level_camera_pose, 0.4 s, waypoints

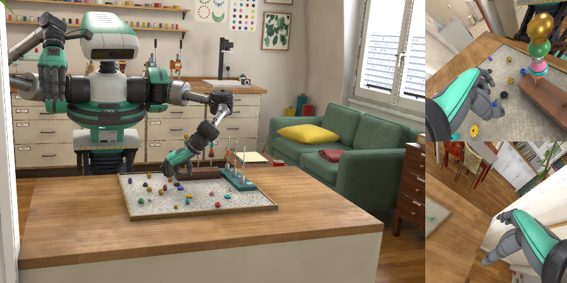R -437 206 1276, 0 100 0, 30 0 -95, 96, tips 15 -12 123, 21 106 124, 4 106 125, -13 107 122, -28 104 102. L -101 519 1472, 0 98 18, 100 -1 2, 19, tips 17 -23 106, 17 -71 108, 6 -43 74, -10 -41 66, -22 -39 60. Base. Camera 563, 1 25 97, 100 -5 0
R391552569500600500530500405096t500500500i500500500m500500500r500500500l500500500 L475630618500598518600499502019t500500500i500500500m500500500r500500500l500500500 B500500500

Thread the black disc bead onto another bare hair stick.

L475637620500598518600500503019t500499500i500501500m500499499
